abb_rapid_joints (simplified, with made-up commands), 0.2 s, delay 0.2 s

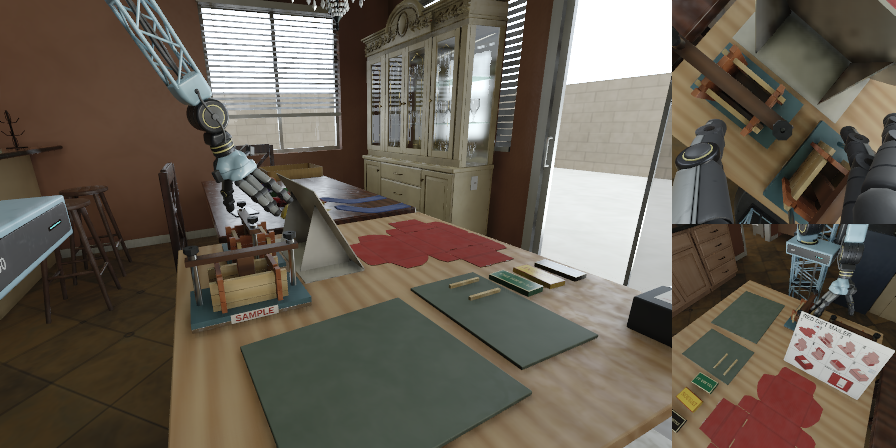R joints -57 30 -18 121 29 10 68, 556 414 211, 32 19 -93, 59 -80 4, 152, tips 0 -92 176, 30 124 157, 0 90 178, -30 123 158. Torso joints 529. Base. Camera 411 -574 439, 37 88 -29, 92 -40 -4
MoveAbsJ [-57.1,30.0,-18.5,121.4,28.7,9.6,68.2], v10, fine, tool0;
g_MoveTo 152.3;
Set_thumb [0.0,-91.7,176.3];
Set_index [30.3,124.4,156.9];
Set_middle [0.0,90.2,178.2];
Set_ring [-30.3,123.1,158.5];
Set_torso [529.3];
Set_base [0.0,0.0,0.0];

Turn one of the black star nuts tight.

MoveAbsJ [-57.9,32.3,-21.2,115.0,24.2,23.5,67.1], v150, fine, tool0;
g_MoveTo 130.7;
Set_thumb [0.0,-78.0,175.6];
Set_index [30.3,124.5,156.8];
Set_middle [0.0,73.2,177.8];
Set_ring [-30.3,124.9,156.6];
Set_base [0.1,0.0,0.0];
